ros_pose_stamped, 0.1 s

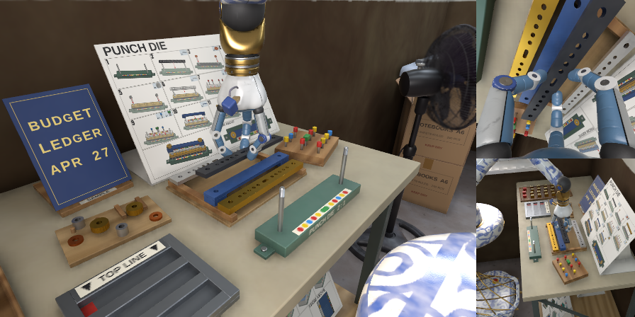R 545 -76 876, 1 0 -100, 100 5 1, 35, tips 0 -22 146, 22 16 147, -22 16 147. Base. Camera 158 301 1126, 65 -61 -44, -69 -72 -2
pose: {position: {x: 0.5448, y: -0.0756, z: 0.8761}, orientation: {x: 0.688, y: 0.726, z: 0.003, w: 0.001}}
gripper: {position: 0.0350}
thumb: {thumb_x: 0.0000, thumb_y: -0.0224, thumb_z: 0.1455}
index: {index_x: 0.0222, index_y: 0.0156, index_z: 0.1474}
middle: {middle_x: -0.0219, middle_y: 0.0157, middle_z: 0.1472}
base: {forward: 0.0000, left: 0.0000, turn_left: 0.000}

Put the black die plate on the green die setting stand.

pose: {position: {x: 0.5032, y: -0.0786, z: 0.8978}, orientation: {x: 0.691, y: 0.723, z: 0.002, w: 0.001}}
gripper: {position: 0.0199}
thumb: {thumb_x: 0.0000, thumb_y: -0.0032, thumb_z: 0.1362}
index: {index_x: 0.0148, index_y: 0.0003, index_z: 0.1422}
middle: {middle_x: -0.0147, middle_y: 0.0005, middle_z: 0.1420}
base: {forward: 0.0001, left: 0.0001, turn_left: 0.000}
